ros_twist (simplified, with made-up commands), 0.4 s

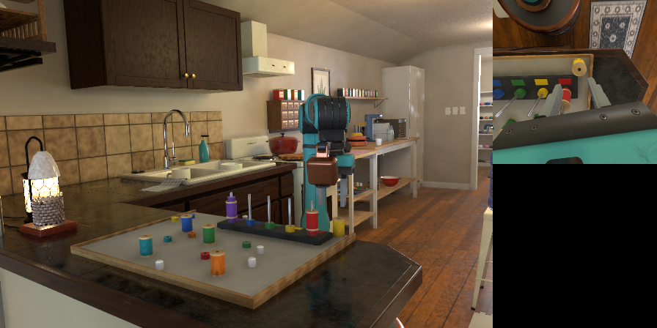R 299 380 109, 0 0 -100, -57 82 0, 48. Camera 1010 1173 337, -50 -86 -12, -86 51 -4

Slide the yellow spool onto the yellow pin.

twist: {linear: {x: -0.025, y: 0.000, z: -0.029}, angular: {x: 0.01, y: 0.00, z: 0.06}}
gripper: {position: 0.048}
